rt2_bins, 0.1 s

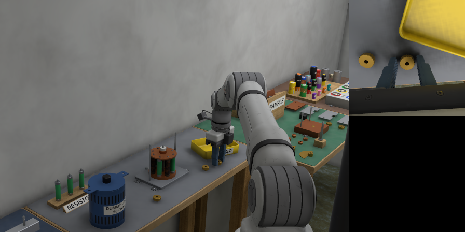R 423 -638 817, 0 0 -100, -21 -98 0, 32. Camera -109 852 1603, 40 -84 -37, -90 -44 4

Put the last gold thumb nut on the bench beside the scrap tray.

0 128 128 128 128 128 128 175
